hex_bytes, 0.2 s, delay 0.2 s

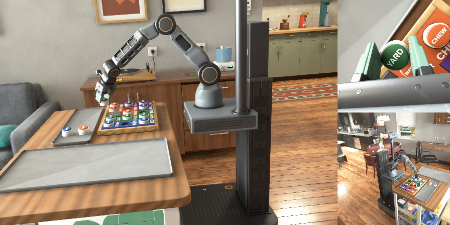R -374 391 1628, -41 85 34, 64 0 77, 45. Base. Camera 1291, -2 29 96, 100 7 0

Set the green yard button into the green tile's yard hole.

5B5905699800800800A0F800800800
